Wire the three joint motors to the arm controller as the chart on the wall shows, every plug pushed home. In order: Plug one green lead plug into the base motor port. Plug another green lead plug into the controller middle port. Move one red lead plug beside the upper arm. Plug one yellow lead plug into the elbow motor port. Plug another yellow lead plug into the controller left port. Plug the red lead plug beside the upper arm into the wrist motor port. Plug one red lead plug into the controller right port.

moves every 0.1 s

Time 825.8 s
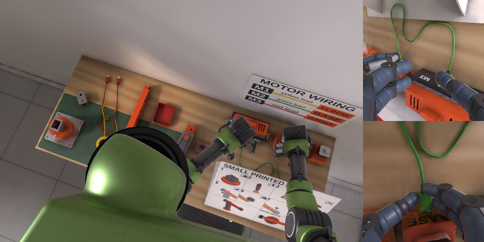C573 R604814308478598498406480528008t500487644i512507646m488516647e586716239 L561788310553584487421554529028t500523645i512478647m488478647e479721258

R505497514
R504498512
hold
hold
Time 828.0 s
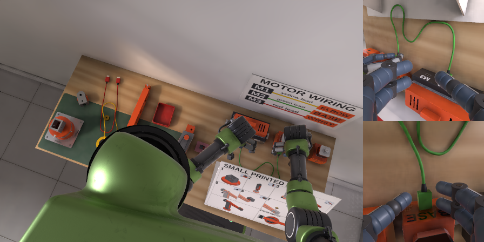C573 R605813309479598499406480527030t500476645i512523647m488523646e586716238 L561788310553584487421554529028t500523645i512478647m488478647e479721258

Rm500501501
hold
Rm500499501
R499495498 L497498503501499500500t500501500i500499500m500499500
R498487496m500498500 L493497509503497501500
R497476494 L487495518506494502500
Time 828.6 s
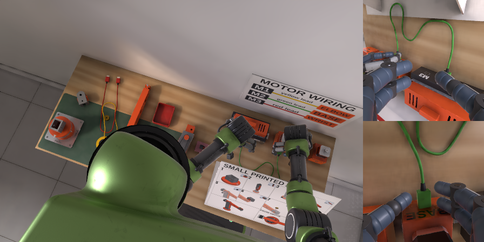C573 R604812309479598500406480527029t500476645i512522647m488524647e585717237 L561788311553584489420554528029t500524646i512477647m488477647e479721258

R496466492 L482493525508492504500t500501500
R490461494503504502500 L479492530510491504500
R480462500510513505500 L477493531510490505500
R468465507515523508500 L477495532511490505500
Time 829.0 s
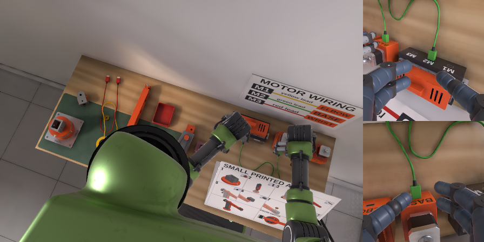C573 R601799308477597505408477531029t500476645i512522647m488523647e583719228 L554786321549587503415547525031t500525646i512477647m488477647e478721257

R460469512518530511500 L477496532511490505500
R454473515517533514500 L477497533511490505500
R450478516516535515500 L477497533511491505500
R448483518513536517500 L477498533510491505500
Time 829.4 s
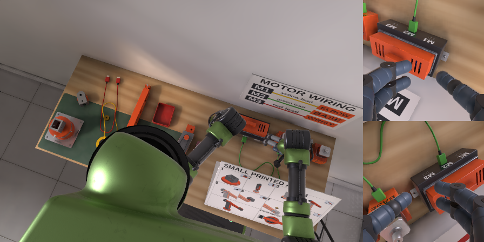C573 R586789313471589535430456556029t500476645i512522647m488523647e581721218 L545785333542589519410539520031t500525646i512477647m488477647e479721256

R446488519510537518500 L478499533510491505500
R444492521507537519500 L478499533511491505500
R443495522504537519500 L478498533511491505500
R442496522500537519500 L477498533511491505500
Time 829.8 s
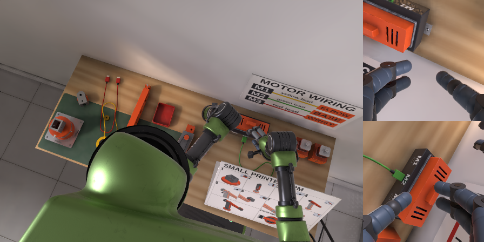C573 R567786320474579556471439574029t500476645i512522647m488523647e580721217 L537784346534588534406531515031t500525646i512477647m488477647e480721257

R442496522496536520500 L477499533510491505500
R446496521494533519500 L479499530510492505500
R454496518493528516500 L482499526508493504500
R467497513494520512500 L488499518506495503500
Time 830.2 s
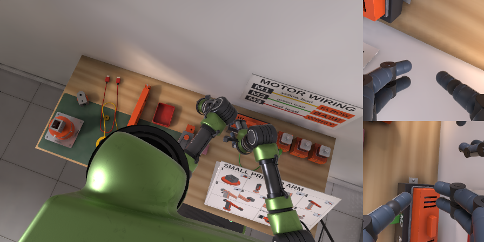C573 R548784328482578560516442580029t500476645i512522647m488523647e577720224 L529784357525585546403524508031t500525646i512477647m488477647e482722260

R482498506496511507500 L493499509
R493499501 L497499502502499501500
hold
hold
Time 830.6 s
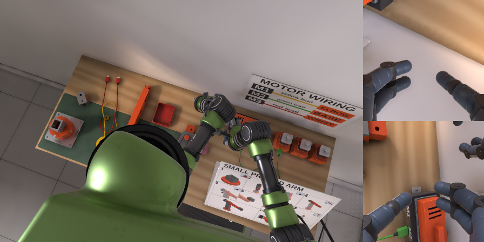C573 R543784329483579559527446580029t500476645i512522647m488523647e576720227 L527784360523584550403522507031t500525646i512477647m488477647e483722260

hold
B500502500
B498507500
B496515499
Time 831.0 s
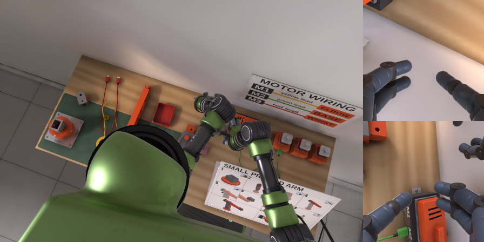C573 R543784330482579559527446580029t500476645i512522647m488523647e575720227 L526784360522584550403522507031t500525646i512477647m488477647e482722260

B494523499
B493530499
B491537499
B490544499
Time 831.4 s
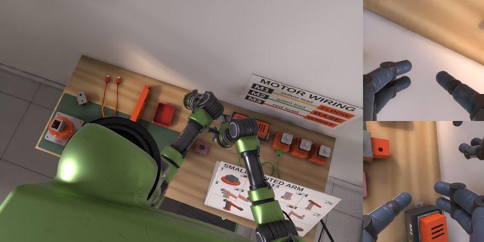C573 R531784333483579559528446580029t500476645i512522647m488523647e563720230 L515784363523584550403522507031t500525646i512477647m488477647e470722264

B488550499
B487554498
B486558498
B486561498
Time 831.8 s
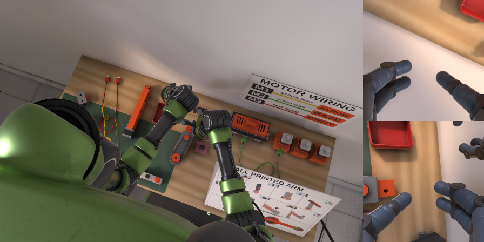C573 R509784339483579559528446580029t500476645i512522647m488523647e540720237 L493784370523584550403522507031t500525646i512477647m488477647e447722271

B485563498
B484565498
B484565498
B485564498
